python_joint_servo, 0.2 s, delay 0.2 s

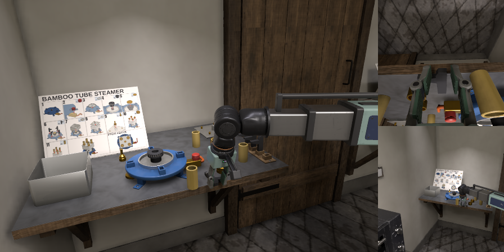R joints 25 91 81 73 -16 -84 -115, 606 -325 18, 0 -29 -96, 100 1 0, 34. Torso joints 537. Base. Camera 891 293 430, -29 -90 -31, -95 32 -5
arm.servo_j([0.435, 1.585, 0.081, 0.073, -0.271, -1.461, -2.005])
arm.gripper.move(0.034)
torso.move(0.537)
base.move(0.000, 0.000, 0.000)

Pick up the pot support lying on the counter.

arm.servo_j([0.435, 1.578, 0.081, 0.073, -0.270, -1.454, -2.005])
arm.gripper.move(0.000)
